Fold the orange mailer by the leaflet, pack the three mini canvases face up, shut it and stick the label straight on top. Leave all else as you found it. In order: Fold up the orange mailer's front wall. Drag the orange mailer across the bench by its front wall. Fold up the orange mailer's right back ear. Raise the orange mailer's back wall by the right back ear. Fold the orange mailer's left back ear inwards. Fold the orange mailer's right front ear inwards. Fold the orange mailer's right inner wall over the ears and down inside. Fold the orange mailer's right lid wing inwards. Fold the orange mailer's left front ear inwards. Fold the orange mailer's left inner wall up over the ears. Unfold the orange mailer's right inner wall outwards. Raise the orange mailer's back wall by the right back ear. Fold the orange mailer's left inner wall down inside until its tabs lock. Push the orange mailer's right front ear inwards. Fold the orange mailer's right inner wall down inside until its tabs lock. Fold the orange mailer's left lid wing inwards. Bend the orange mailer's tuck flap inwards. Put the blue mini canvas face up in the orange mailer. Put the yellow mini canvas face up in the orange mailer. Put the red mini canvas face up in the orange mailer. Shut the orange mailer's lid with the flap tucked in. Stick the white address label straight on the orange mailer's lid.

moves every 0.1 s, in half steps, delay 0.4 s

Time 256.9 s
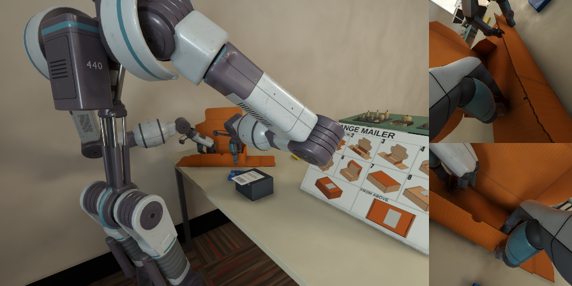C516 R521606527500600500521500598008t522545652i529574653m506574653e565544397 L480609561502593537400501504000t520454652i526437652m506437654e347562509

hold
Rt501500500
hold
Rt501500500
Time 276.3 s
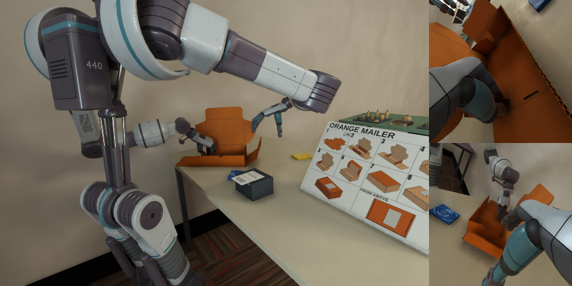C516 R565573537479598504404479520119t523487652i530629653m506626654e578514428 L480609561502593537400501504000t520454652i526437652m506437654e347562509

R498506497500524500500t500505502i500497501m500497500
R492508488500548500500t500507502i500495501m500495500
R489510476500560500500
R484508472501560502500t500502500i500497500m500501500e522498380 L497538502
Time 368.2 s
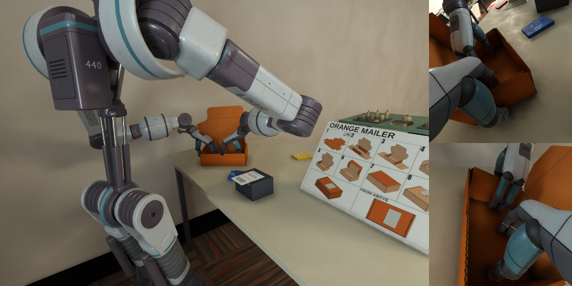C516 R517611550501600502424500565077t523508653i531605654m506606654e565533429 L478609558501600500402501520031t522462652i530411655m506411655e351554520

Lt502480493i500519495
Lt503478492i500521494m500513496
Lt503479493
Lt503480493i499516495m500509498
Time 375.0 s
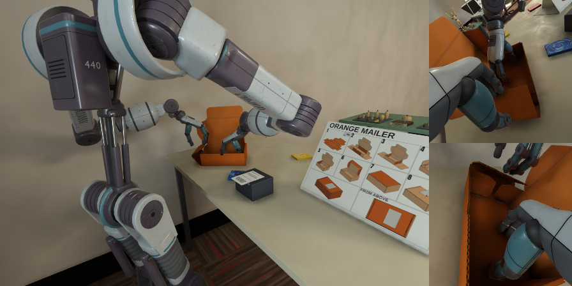C516 R516610550501600502424500565076t523510653i531607654m506605654e565533429 L467584557509600497401509491052t521478653i530406654m506406655e333548518

L485526517499514458500
L493528514499514458500
L498530511499514458500
L503530508498512461500
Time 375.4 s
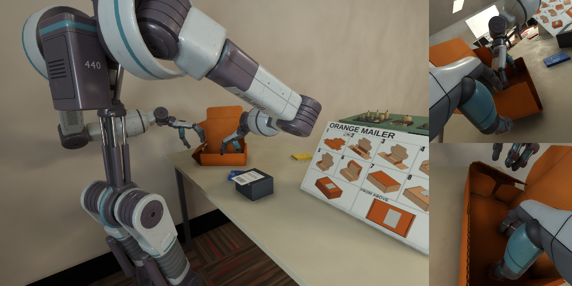C516 R516610550501600502424500565076t523510653i531607654m506605654e565533429 L463586559537593494407538502066t521485653i530399654m506399655e323549509

L506524506500510467500
L508518505501506480500
L509514503500504493500t500498500i500502500m500502500
L511510502
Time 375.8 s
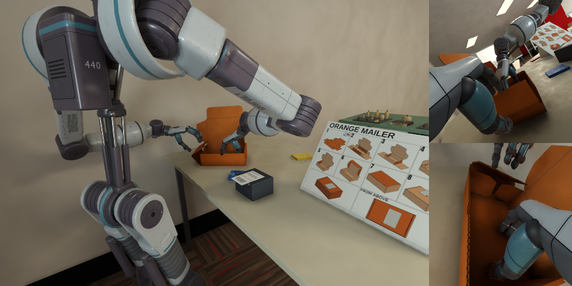C516 R516610550501600502424500565076t523510653i531607654m506605654e565533429 L462589561563577489424564511066t521485653i530399654m506399655e328559497

L514508503t500496500
L516506502t500499500
L516504502499498503500t500494500i500503500m500502500
L516504502t500499500i500501500
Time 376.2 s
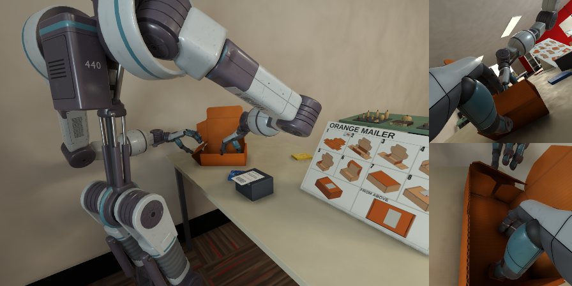C516 R516610550501600502424500565076t523510653i531607654m506605654e565533429 L463592561574566486436575515066t521485653i530399654m506399655e336566492

L514504503499500503500t500497500i500504500m500505500
L518502502501500509500t500496500m500502500
L523500499502500518500i500503500
L526498500504500521500t500494500i500504500m500501500
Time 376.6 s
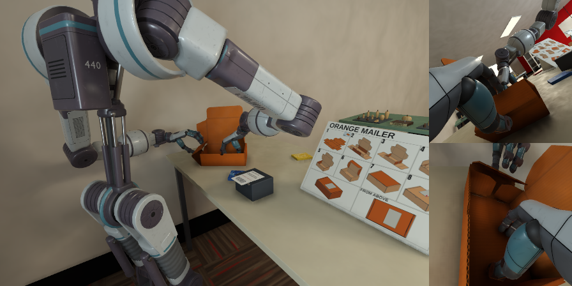C516 R516610550501600502424500565076t523510653i531607654m506605654e565533429 L465592561573567486435575515061t521482653i530401654m506401655e338566493

L524498501505500523500t500493499i500505499m500503499
L523498499504500524500t500502500i501500500m500501500
L523500499503500522500t500505500i500498500
L526502500504500521500
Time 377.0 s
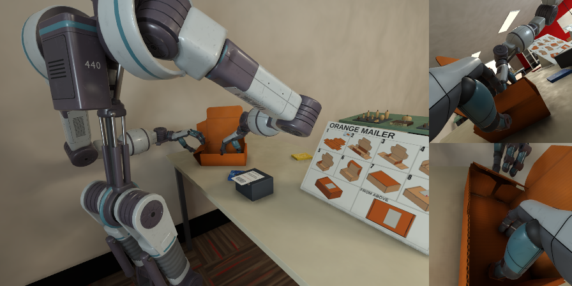C516 R516610550501600502424500565076t523510653i531607654m506605654e565533429 L468592560569571486430570515053t521478653i530405654m506404655e337565496

L528504499504500521500t500503500m500501500
L532502498506500527500m500501500
L536506496505500533500i500501500e517468556
L535506499505500530500t500495500e523470554
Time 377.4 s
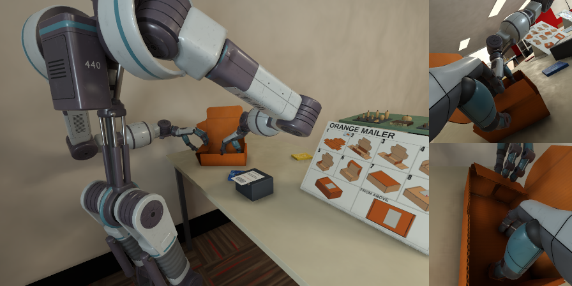C516 R516610550501600502424500565076t523510653i531607654m506605654e565533429 L472592559556582489420557517051t521477653i530407654m506406654e336560503

L529508500505498526500t501491500i500504500m500502500
L518506502503500515500t501487498i500506499m500503499
L509504503500500507500t500499500i500499500m500499500
Lt499501500
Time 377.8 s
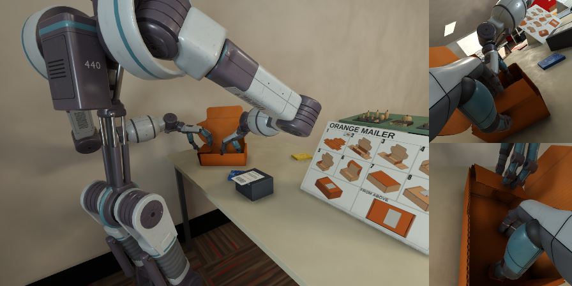C516 R516610550501600502424500565076t523510653i531607654m506605654e565533429 L477592558540591492411541519055t521481653i530406654m506406654e338554513

Li500496501m500498501
hold
hold
L502508503503500508500t500499500i500501500m500501500
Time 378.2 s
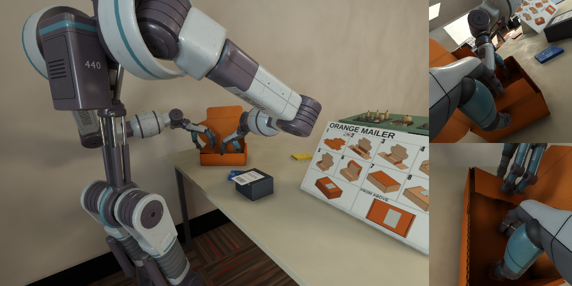C516 R516610550501600502424500565076t523510653i531606654m506605654e565533429 L480593558528596495406528519046t522476653i530410654m506408654e342551519

L502510503504500517500t500498500
L503512505504498521500t500497500
L503514505501498521500t500499500i500502500m500502500
L502516503502500513500t500496499m500502499
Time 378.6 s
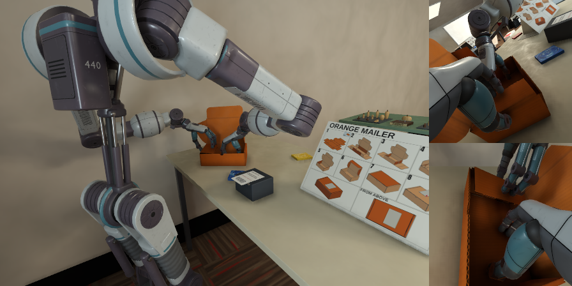C516 R516610550501600502424500565076t523510653i531607654m506605654e565533429 L480593558528596494406529519053t521479653i530406655m506406655e342551519

L502520503t501490498i500506499m500504499
L502526503499500503500t501483497i500510498m500505498
L503528505t501484497i500509498m500505499
L505532504501500504500t501488498i500507499m500505499
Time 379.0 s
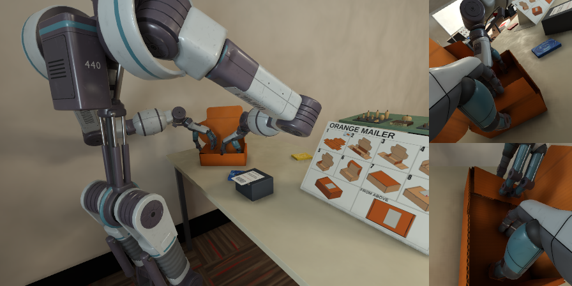C516 R516610550501600502424500565076t523510653i531607654m506605654e565533429 L480594558516599497403516519050t521478653i530407655m506407655e344549522

L508538502501500509500t500492499i500504500m500503500
L511542502500500512500t500496500i500500501m500501500
L511542502502500513500t500498501i500496501m500499501
L509536503502500511500t500500501i500496501m500498501
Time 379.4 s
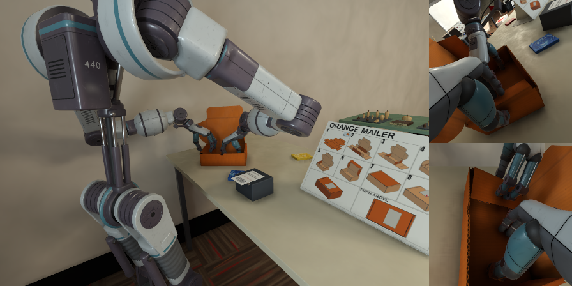C516 R516610550501600502424500565076t523510653i531606654m506605654e565533429 L479598558513599498403513519035t522469652i530415653m506412653e345550522

L507528503502500511500t500497500i500498500
L502522503t501485496i500507498m500503499
L501514504t502474493i500515496m500507498
L499508506t503472492i500516496m500508498
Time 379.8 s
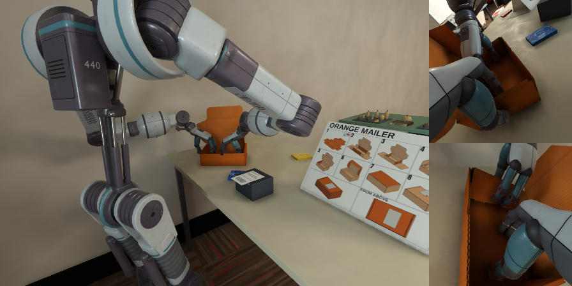C516 R516610550501600502424500565076t522510653i531606654m506605654e565533429 L479605558506600499402506519034t521469652i530417654m506414653e349551523

L502506503500500500500t503472492i500514496m500509498
L506506501t502474492i500510498m500507499
L508506502t502476492i500509498m500506499
L506504501t503477492i499510497m500505499
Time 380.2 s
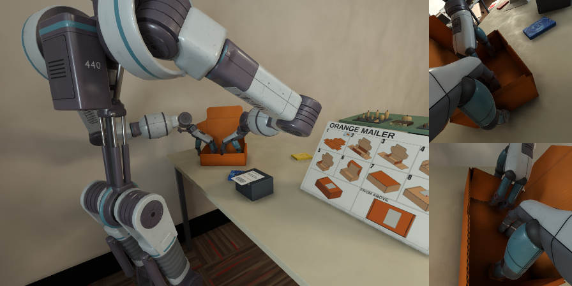C516 R516610550501600502424500565076t523510653i531606654m506605654e565533429 L479608558501600500402501519028t522466652i530420653m506416653e350551523

Lt503477492i499512496m500505499
L503504501i499512496
L504502502t503478492i500513496m500505499
L504502502t503478492i500514495m500506499
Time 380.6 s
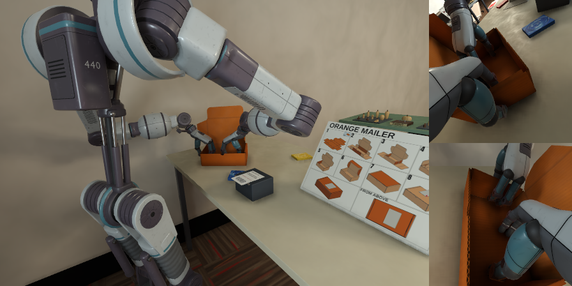C516 R517611550501600502424500565076t521508653i530604654m506605654e565533429 L477609559500600501402500519009t522456650i530428652m506426651e349551523

L502502503t503478492i500515495
L501502502t503477491i500516494m501507498
L499502503t503476491i500517494m501508497
Li500518493m501509497
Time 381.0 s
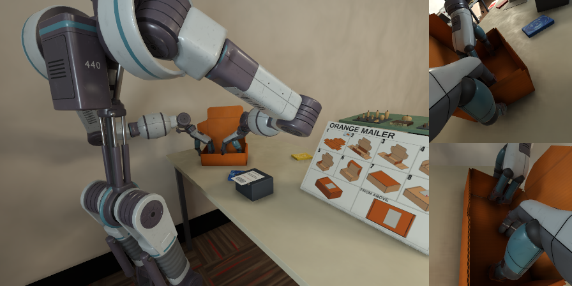C516 R517611550501600502424500565076t521508653i530604654m506605654e565533429 L477609559501600501402500519004t521453650i529429652m506428651e349551523

L498502504
hold
L497504502
L495504503m500510495
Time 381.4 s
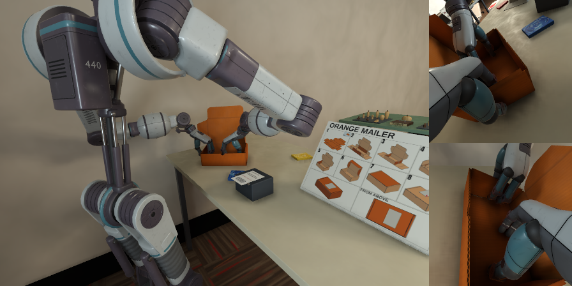C516 R517611550501600502424500565076t521508652i530605654m506605654e565533429 L476608559501600500402501519003t521452651i529429653m506428653e348550523

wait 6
Lt503478491m501511494
hold
hold
L495508503
L498516504
L498524504
L497528502
L495534503t503475490i500517493m500508498
L495538503
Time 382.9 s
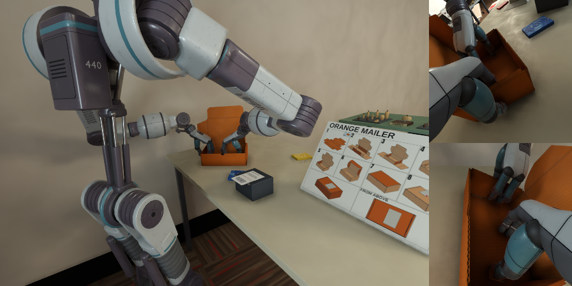C516 R517611550501600502424500565076t521508652i530605654m506605654e565533429 L476608559501600500402501519003t521452651i529429654m507428653e348550523

L495540503
L497542502
hold
hold
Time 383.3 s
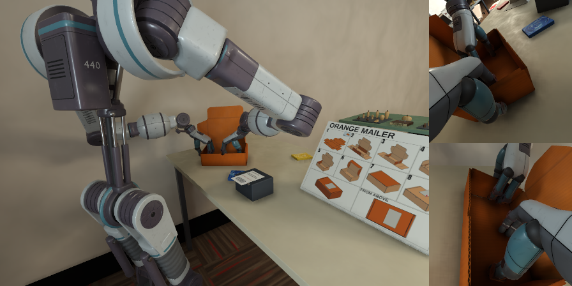C516 R517611550502600502424500565076t521508652i530605654m506605654e565533429 L476609559502600500402502519003t522452651i530429653m507428652e348550523

hold
L498540504
hold
R503540498
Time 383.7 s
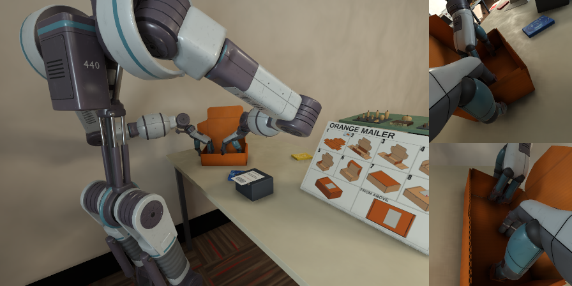C516 R517611550502600502424500565076t520509652i529605654m506605654e565533429 L476609559502600501402502519003t522452651i530429653m507428653e348551522

hold
L497534502t502481493i499513495m500506498
L497526502t502486495i499510497m500504499
L498522504t501490497i499508498m500503499
L498518504t501492497i500507498
L498516504t501494498i500506498m500502499
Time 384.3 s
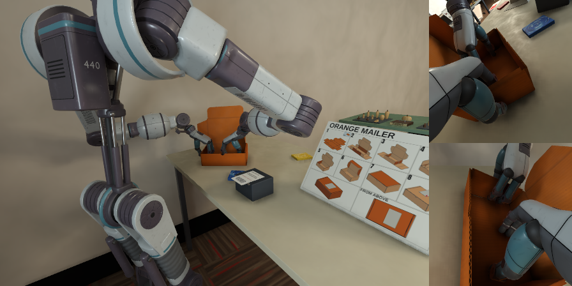C516 R517611550502600502424500565076t520509652i529605654m506605654e565533429 L476609559502600501402502519003t522452651i530429653m507428653e348551523

Lt501495499i500505499m500502500
Lt501496499i500504499
L497518502
R502542496 Lt500497499
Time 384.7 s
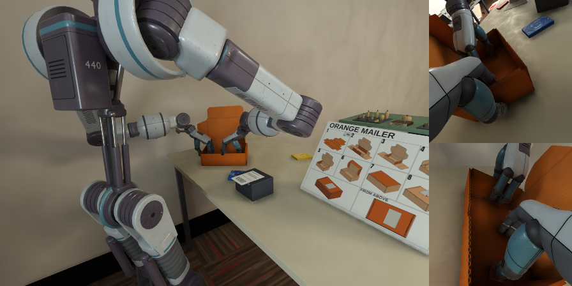C516 R517611550502600502424500565076t521508652i530605654m506605654e566533429 L476609559502600501402501519005t521453651i529428654m506427653e348551523

L497520502i500504499
hold
Lm500502500
Lt500498500
hold
Li500504499m500502499
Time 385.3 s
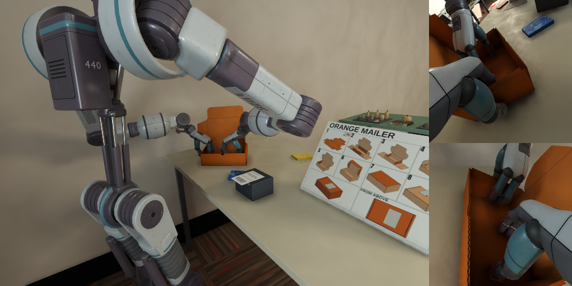C516 R517610550502600502424500565076t521508652i530605654m506605654e565533429 L476609559501600501402501519006t522453651i530427654m506427654e348551523

R506528501502500499500 L501506504t500499499i500502499m500501499
R506530501 L498510504t500500499i500501500m500499500
R506534501 L497512502i500499500
R504538499 Lt500501500m500499500
R503540498 L497512502i500499500m500499500
R503542498 Lt500502501i500499500m500499500
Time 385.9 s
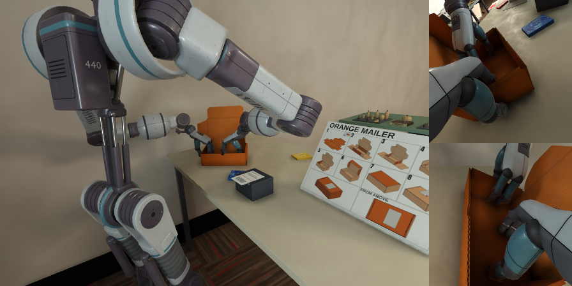C516 R517610550502600502424500565076t522509653i531605654m506605654e565533429 L476609559501600500402501519006t521453652i530427654m506427654e348551523

Lt500504501i500497500m500497500
Lt500503500m500497500
Li500497500m500497500
L501510502i500497500m500499500
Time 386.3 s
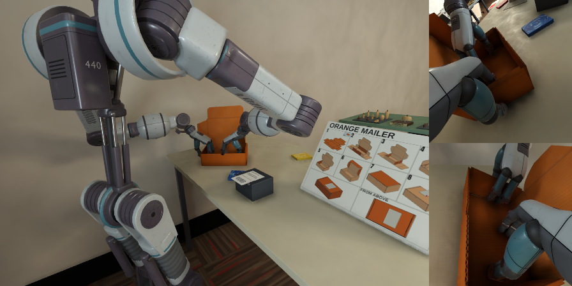C516 R517610551502600503424500565077t524508653i531605654m506605654e565533429 L476609559501600501402501519009t521454651i530425655m506425654e348551523

hold
L503506501t500504501i500494500m500497500
L506500501t500508501i500492500m500494500
L507498503t500508501i500492500m500494500
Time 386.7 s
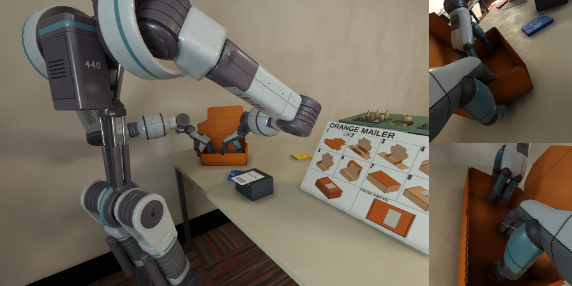C516 R517610551502600503424500565077t524508653i531605654m506605654e565533429 L476609559501600500402501519015t521457652i530423654m506421654e348551523

Lt500506501i500497501m500496500
Li500501501
Lt500502500i500503500
Lt500501500m500502499
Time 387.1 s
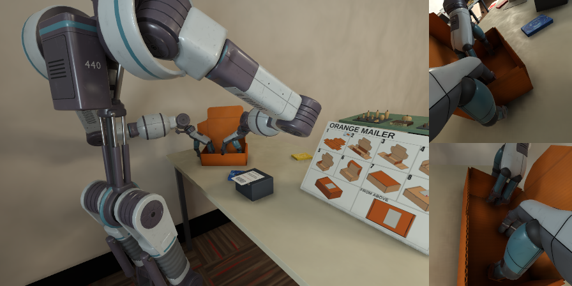C516 R517610551502600503424500565077t524508653i531605654m506605654e565533429 L476609559501600500402501519023t521461652i530417654m506418655e348551523

L502506503i500503499
Li500503500m500502500
Lm500502500
Lt500498500i500499500m500503500
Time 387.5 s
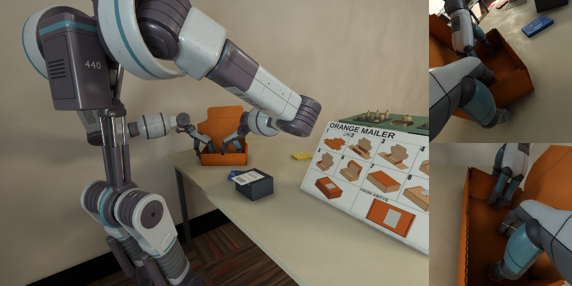C516 R517610551502600503424500565077t524508653i531605654m506605654e565533429 L476608559501600500402501519033t521467653i530414655m506413655e348550523

L502504503t500496500i500499500m500505500
Lm499500500
Lt500496500m500499500
L502506503
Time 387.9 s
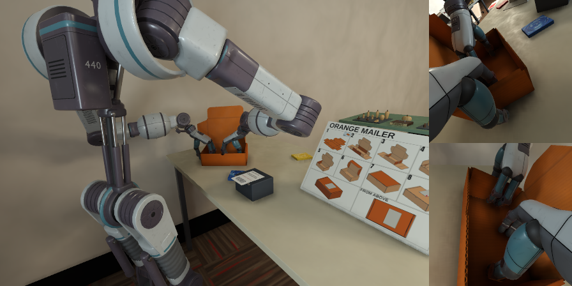C516 R517610551502600503424500565077t524508653i531605654m506605654e565533429 L476609559501600500402501519032t521467653i530416655m506415654e348550523

Lt500497501
Lt500497501
Lt500496500
Lt500494500
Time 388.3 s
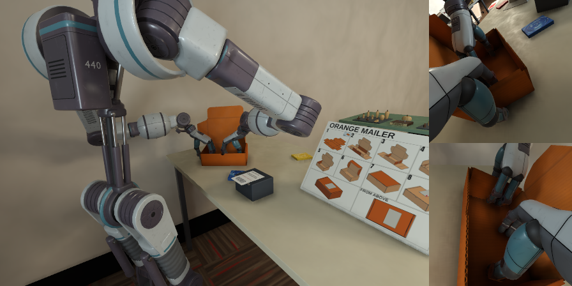C516 R517610551502600503424500565077t524508653i531605654m506605654e565533429 L476608559501600500402501519028t521463653i530415655m506415655e348550523

Lt500494500
Lt500495500
Lt500495500
Lt500499500i500501500
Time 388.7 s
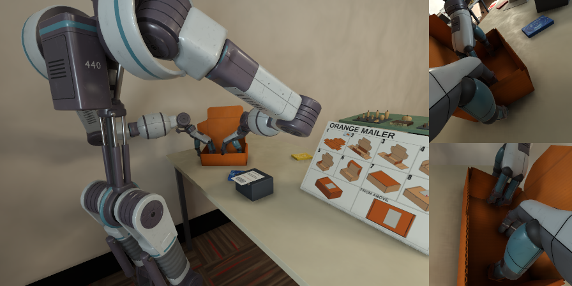C516 R517610551502600503424500565077t524508653i531605654m506605654e565533429 L476608559501600500402501519025t521460654i530415655m506415655e348550523

Lt500494498i500505499m500503499
Lt501488495i500509498m500505498
Lt502484494i500511497m500506498
hold
hold
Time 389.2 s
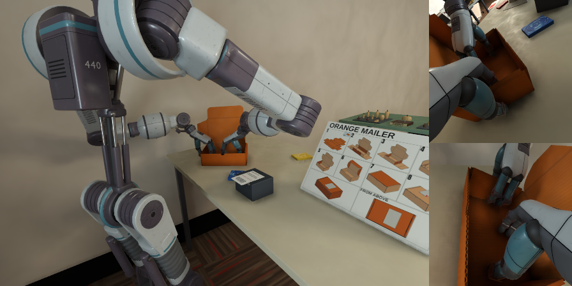C516 R517610551502600503424500565077t524508653i531605654m506605654e565533429 L476608559501600500402501519019t521454654i530415655m506415655e348550523

L508500502
Lt501487496m500501500
hold
Lm500502500
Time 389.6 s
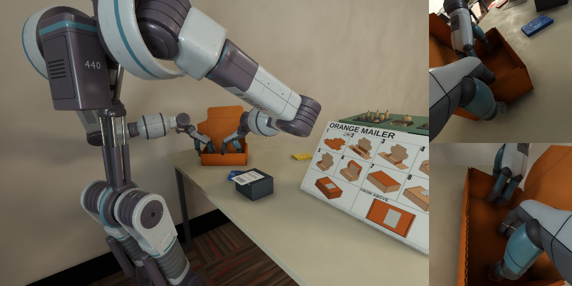C516 R517610551502600503424500565077t524507653i531604654m506605654e565533429 L476609559501600500402500519009t522450652i530422653m506420653e348551523

hold
hold
Lt502487495
Li500504499
hold
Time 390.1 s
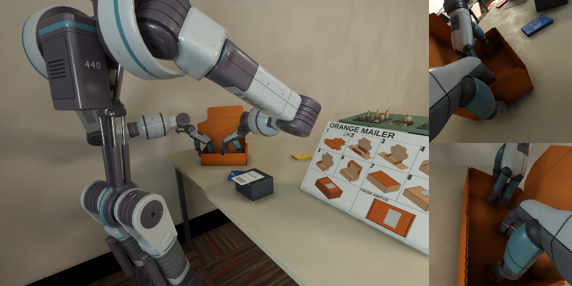C516 R517610551502600503424500565077t524507653i531604654m506605654e565533429 L476609559500600500402500519008t521450653i530422653m506421653e348550523

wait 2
L508504502m500501499
hold
L508506502t501487495
hold
L510508501
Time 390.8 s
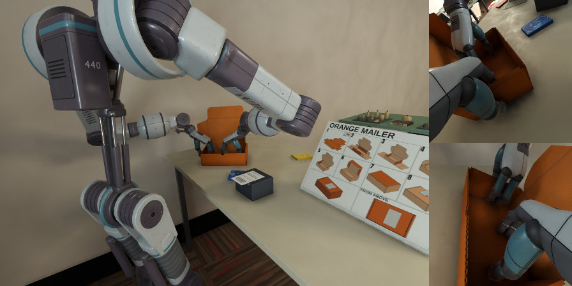C516 R517610551502600503424500565077t524507653i531604654m506605654e565533429 L476609559500600500402500519007t522449652i530423653m506422653e348550523

hold
L508510502
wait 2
L511510502
Lt502488496m500501500
